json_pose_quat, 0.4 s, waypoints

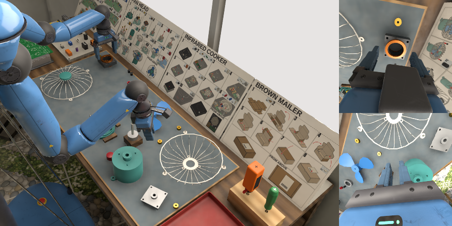R 449 -306 162, 19 -5 -98, -68 -73 -9, 22. L 644 333 76, -1 0 -100, 100 -4 -1, 86. Base. Camera -72 -1022 1131, 46 55 -70, 78 -62 3
{"right": {"position": [0.449, -0.306, 0.162], "rotation": [0.012, -0.924, 0.371, -0.097], "gripper": 0.022}, "left": {"position": [0.644, 0.333, 0.076], "rotation": [0.002, -0.721, -0.693, 0.003], "gripper": 0.086}, "base": [0.000, 0.000, 0.000]}

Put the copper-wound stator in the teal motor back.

{"right": {"position": [0.450, -0.306, 0.162]}, "left": {"position": [0.645, 0.333, 0.035], "rotation": [-0.001, -0.721, -0.693, -0.001]}}
